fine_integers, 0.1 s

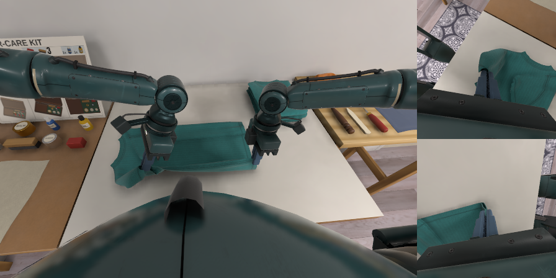R 371 -180 841, -19 5 -98, -98 -2 19, 3. L 348 134 904, -25 45 -86, 94 31 -11, 3. Base. Head -6 52. Camera 104 -7 1301, 62 -6 -78, -10 -100 0
37135,-18026,84113,21599,-21223,-2649,279,34757,13364,90417,-15801,-21123,-2999,285,0,0,0,-978,9006

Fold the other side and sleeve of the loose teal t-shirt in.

38101,-18022,84500,21228,-21059,-3241,458,36981,13291,91181,-16361,-19954,-3088,205,-3,-1,0,-972,9002
